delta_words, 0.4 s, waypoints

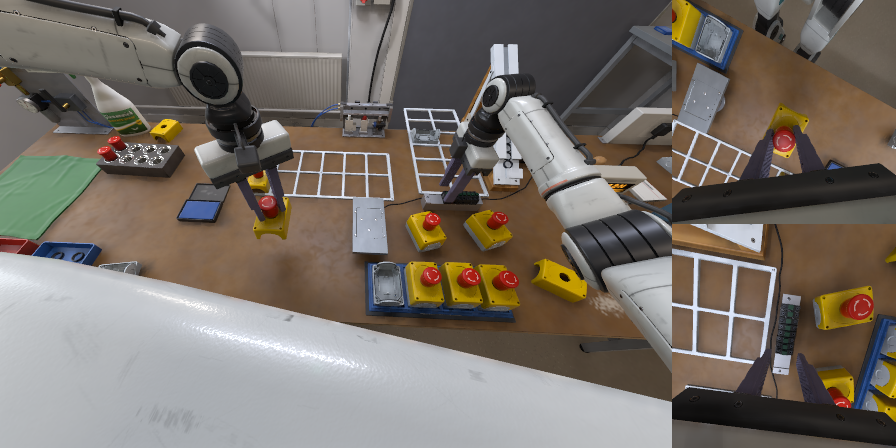R 310 473 416, 0 100 0, -4 0 -100, 46. L -136 372 276, 0 100 -1, -84 -1 -54, 35. Base. Head 13 57. Camera 545, 0 84 54, 100 0 0

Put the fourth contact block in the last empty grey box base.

R left 1 down 18 tipaway 0 L up 1 close 10 B500500500 E498497
